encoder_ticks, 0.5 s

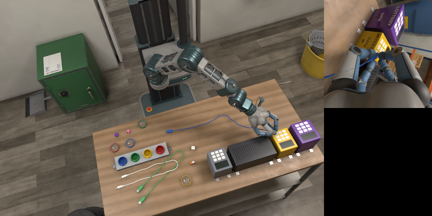R joints 23 -67 43 88 -1 -2 45, 670 394 907, 55 55 -63, 82 -18 55, 17, tips 0 -22 156, 13 0 153, 0 14 153, -22 0 156. Torso joints 554. Base. Camera 1169 -155 2186, -53 4 -84, 26 96 -12
2306,1280,2536,3051,2042,2025,2554,17,0,-22,156,13,0,153,0,14,153,-22,0,156,554,0,0,2048

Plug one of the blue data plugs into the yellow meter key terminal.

2312,1233,2493,3106,2090,2013,2591,17,0,-20,156,18,0,155,0,18,155,-19,-2,155,554,0,0,2048
